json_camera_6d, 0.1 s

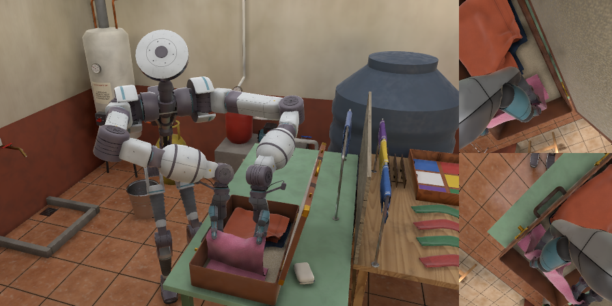R -60 329 1495, -7 82 -57, 6 58 82, 0, tips 21 48 154, 27 69 156, 5 61 155. L 115 337 1439, -16 81 -56, -12 -58 -81, 0, tips 21 -46 153, 31 -61 155, 5 -60 154. Base. Camera 1114, -2 -90 -44
{"right": {"position": [-0.060, 0.329, 1.495], "rotation": [-0.996, -0.022, 0.086, 0.057, 0.576, 0.815], "gripper": 0.000, "thumb": [0.021, 0.048, 0.154], "index": [0.027, 0.069, 0.156], "middle": [0.005, 0.061, 0.155]}, "left": {"position": [0.115, 0.337, 1.439], "rotation": [0.980, 0.064, -0.187, -0.115, -0.581, -0.806], "gripper": 0.000, "thumb": [0.021, -0.046, 0.153], "index": [0.031, -0.061, 0.155], "middle": [0.005, -0.060, 0.154]}, "base": [0.000, 0.000, 0.000]}

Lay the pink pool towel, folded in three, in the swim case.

{"right": {"position": [-0.063, 0.345, 1.489], "rotation": [-0.997, -0.018, 0.077, 0.054, 0.563, 0.825], "gripper": 0.000, "thumb": [0.025, 0.083, 0.139], "index": [0.029, 0.045, 0.145], "middle": [0.007, 0.050, 0.148]}, "left": {"position": [0.110, 0.354, 1.432], "rotation": [0.980, 0.059, -0.189, -0.123, -0.570, -0.812], "gripper": 0.000, "thumb": [0.025, -0.077, 0.140], "index": [0.028, -0.040, 0.144], "middle": [0.007, -0.051, 0.149]}, "base": [0.000, 0.000, 0.000]}
